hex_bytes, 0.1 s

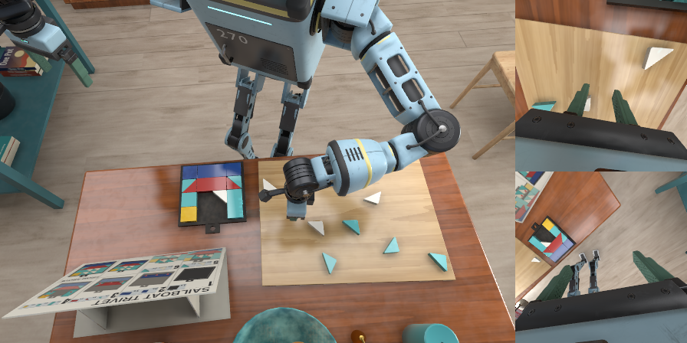R -450 510 516, 0 100 0, -91 0 41, 110. L 83 838 302, 0 100 -1, 8 1 100, 42. Camera 918, -2 89 45, 100 2 0

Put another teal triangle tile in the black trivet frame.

8008008008008008000006DC7918048117FD70D9D3
